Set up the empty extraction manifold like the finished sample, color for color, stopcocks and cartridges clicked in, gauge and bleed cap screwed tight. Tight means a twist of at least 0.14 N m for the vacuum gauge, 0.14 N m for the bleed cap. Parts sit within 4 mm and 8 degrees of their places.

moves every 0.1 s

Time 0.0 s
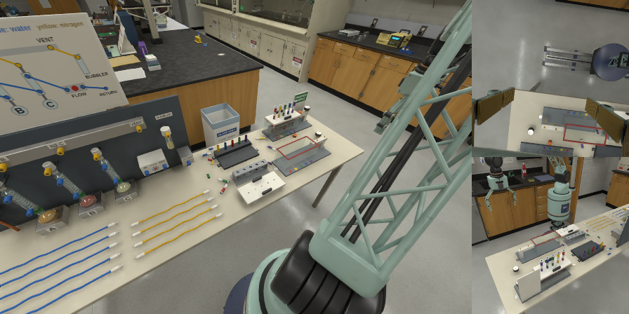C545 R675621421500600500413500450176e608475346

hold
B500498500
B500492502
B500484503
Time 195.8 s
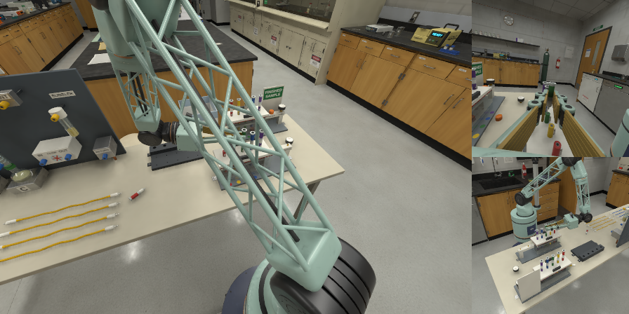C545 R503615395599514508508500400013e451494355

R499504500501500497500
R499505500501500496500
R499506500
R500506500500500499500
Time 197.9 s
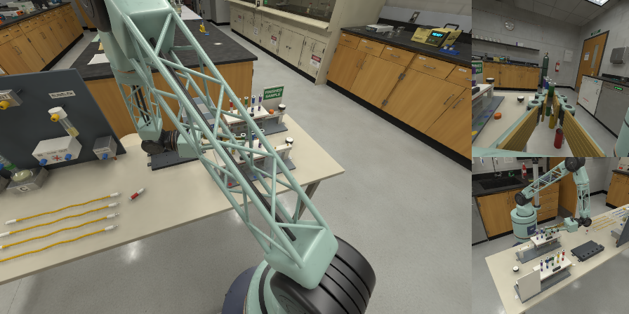C545 R502621394599509508508500400013e446502360

hold
hold
hold
R500500500500500500510
R500501500500500500509
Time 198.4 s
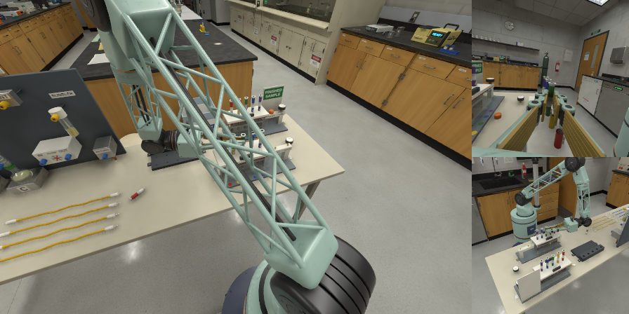C545 R502621394599509508508500400015e446502360

hold
hold
hold
hold
R489494499
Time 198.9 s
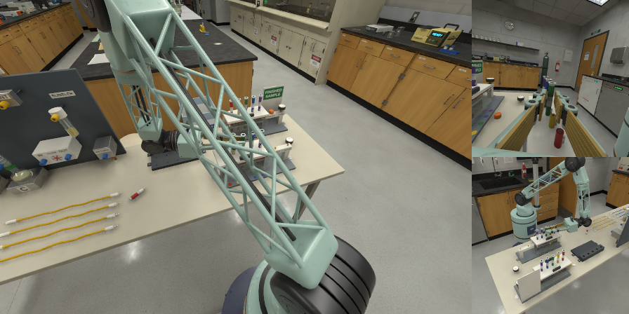C545 R502621394599509508508500400022e446502360

R476488501500500501507
R465483511500501507500
R462483524500502514500
R467491535500502522500
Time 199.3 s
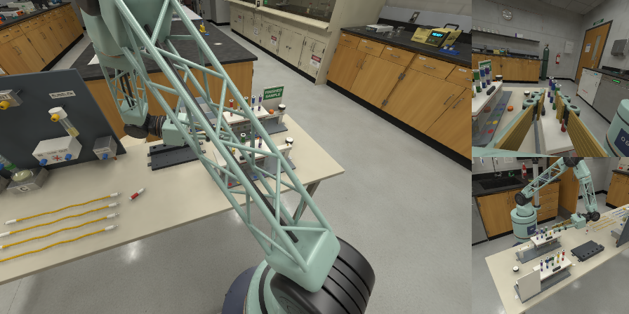C545 R486615401597524506506501400029e448496354

R473502543501502529500
R480508546501503533500
R482512546501502534500
R485517546502501535500
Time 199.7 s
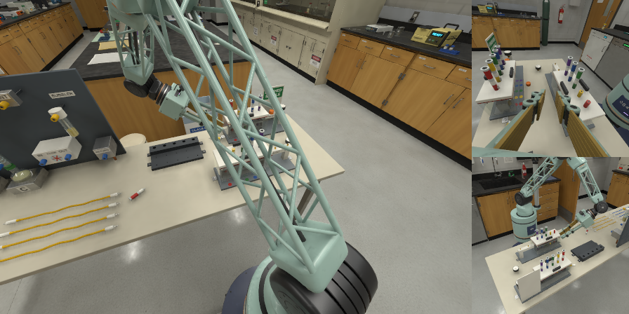C545 R477619421577564501499502400029e464484354

R487519545502501535500
R489522545502502536500
R489525544502502537500
R492528542503502537500
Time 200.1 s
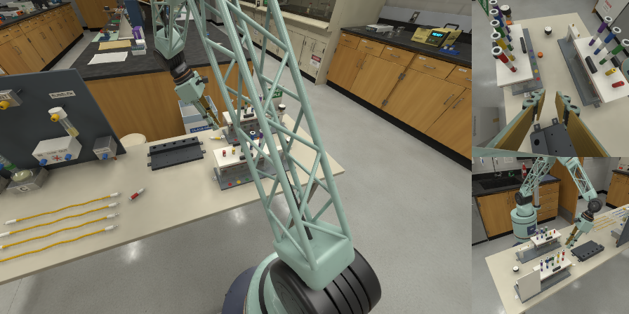C545 R472628437543590498494501400029e483478360

R493530540503502536500
R494535537503502533500
R495539533503502529500
R498538523503502521500
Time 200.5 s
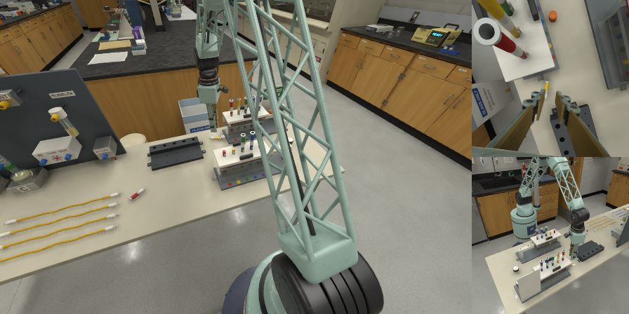C545 R469643453501600498490499400029e499480371

R500534513503501512500
R499526505
R499519501
R500510499
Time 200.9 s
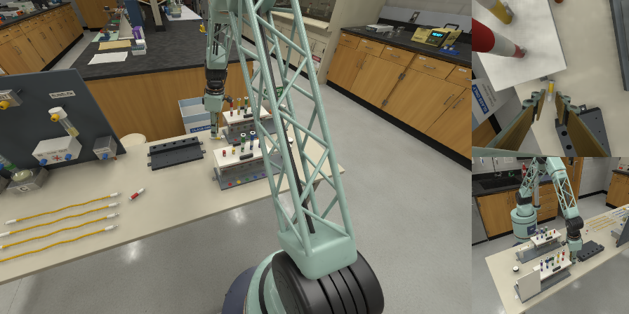C545 R469655456491600500489499401029e502486378

hold
hold
hold
R500501500
hold
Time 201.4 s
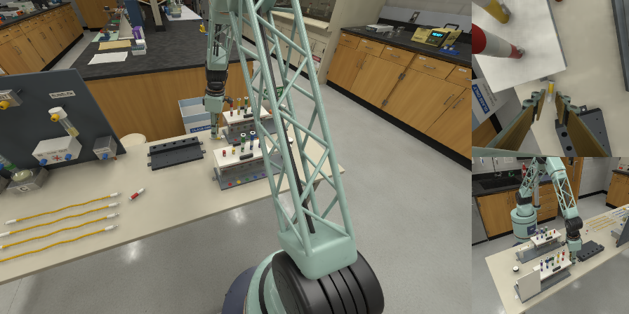C545 R469656456491600501489500401029e502486378

hold
hold
R500504500
R500508500
R500512500
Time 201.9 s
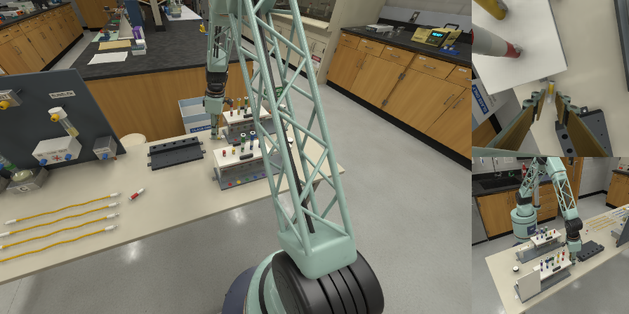C545 R469657456491600501489500401029e502487379

R500514500500499500500
R500514501
R500510501
R500504500
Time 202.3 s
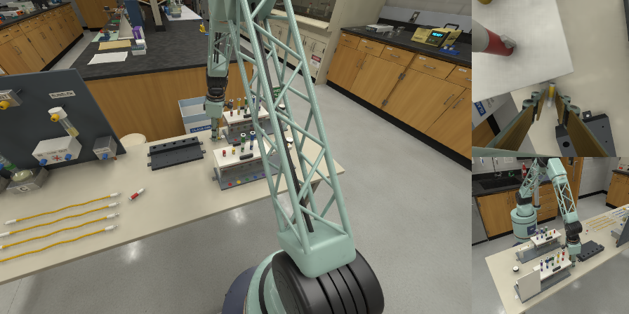C545 R469663456491600501490500400029e501490382

hold
hold
R500500500500500500471
hold
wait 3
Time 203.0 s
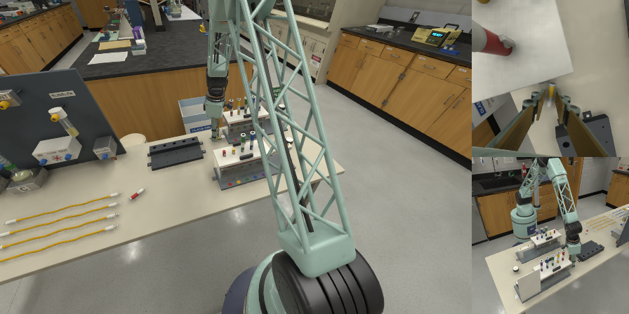C545 R469663456491600501490500400029e501490382

hold
hold
hold
hold
hold
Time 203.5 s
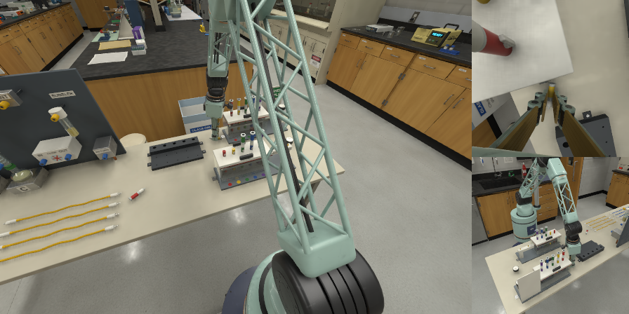C545 R469663456491600501490500400013e501490382

R501488499
R502473498500500499500
R504457491499500495500
R505452484497500488500
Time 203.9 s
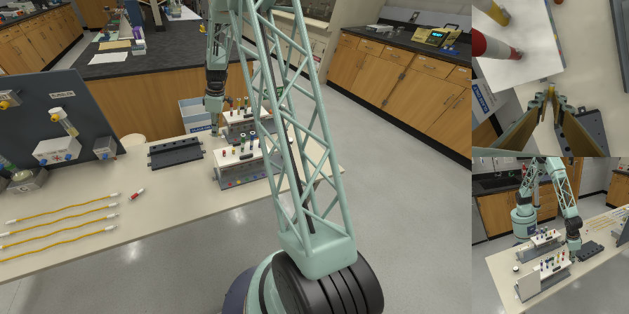C545 R470653454493600501490501400013e502483375

R507451475496501479500
R508455471495501472500
R510458468494501467500
R512459464494502464500
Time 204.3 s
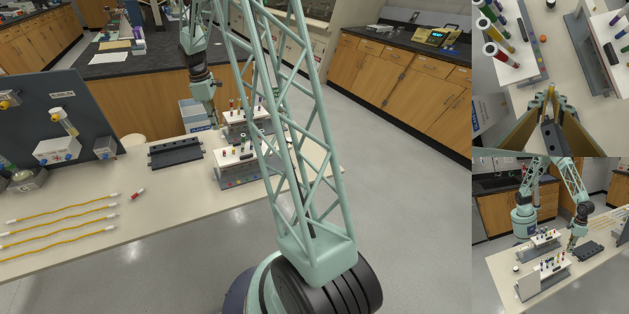C545 R473634444520598497489500401013e492476363

R513462461494502463500
R513463459494502462500
R515466457493502462500
R516469455493503462500
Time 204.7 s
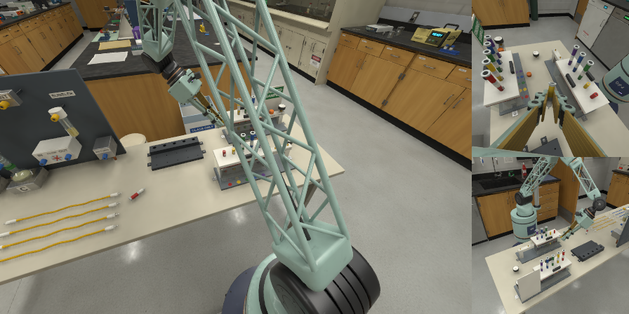C545 R480616424567573491487500401013e476479357

R517473453493503462500
R517477452493503463500
R519484450494503466500
R520493449495503471500
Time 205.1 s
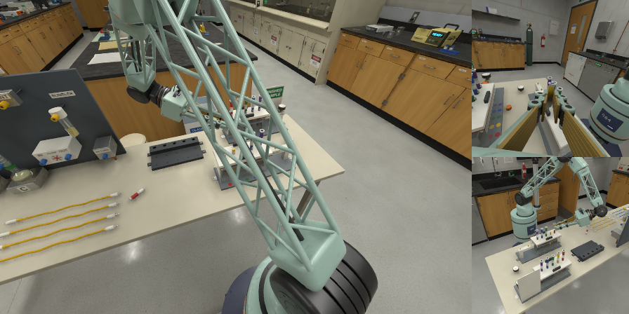C545 R488606403593533486485500401013e460489357

R515508461496503480500
R508521479497503490500
R502524492
R501519498
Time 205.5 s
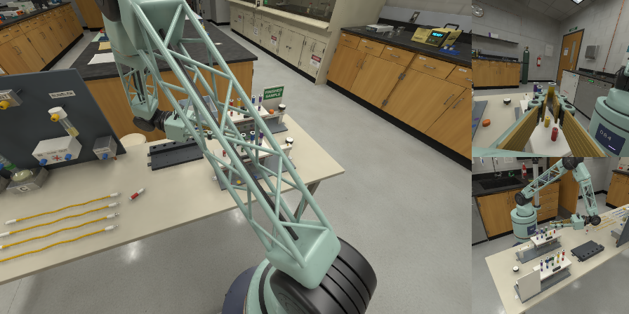C545 R492611392598513484484500401013e451500362

R500511499501501501500
hold
R500500500
hold
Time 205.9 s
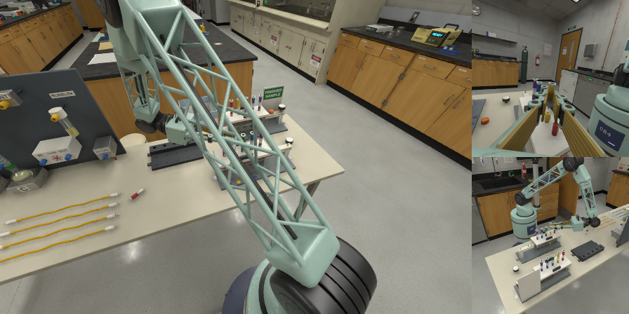C545 R492615392597514482482501402013e451501363

hold
hold
R500501500
R500503500
R500505500499500500500
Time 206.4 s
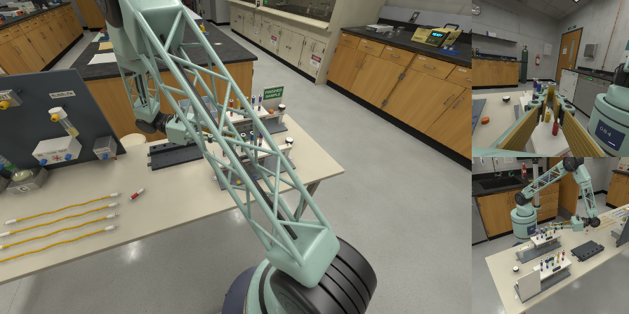C545 R492615392597514482482501402013e451502363

R500506500
R500506500
R500505500
R500505500
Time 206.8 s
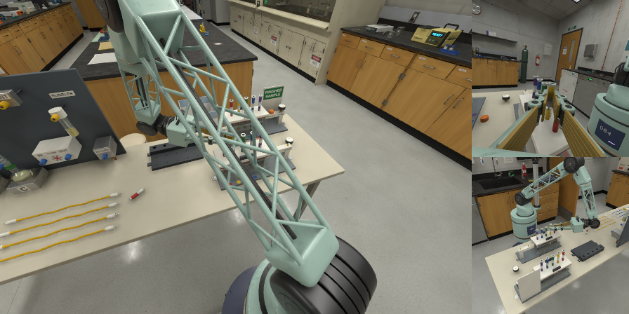C545 R493618392597514482482500402013e450504364

R500506500
R500506500
R500507500
R500507500
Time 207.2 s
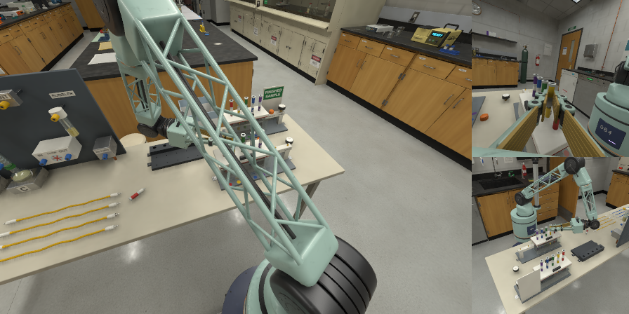C545 R492620392598513482482500402013e449505365

R500508500
R500507500
hold
hold
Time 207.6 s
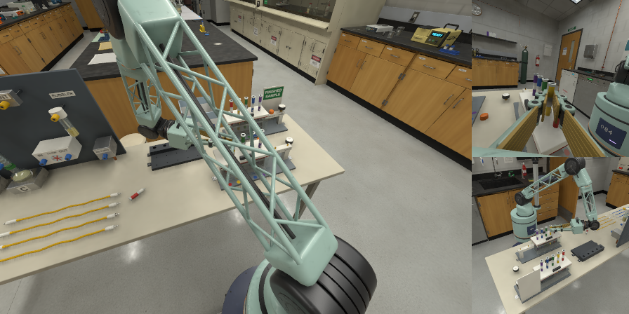C545 R492621392598513482482500402013e448507366

R501504500500500502500
R500501501
R500500500
R500500500
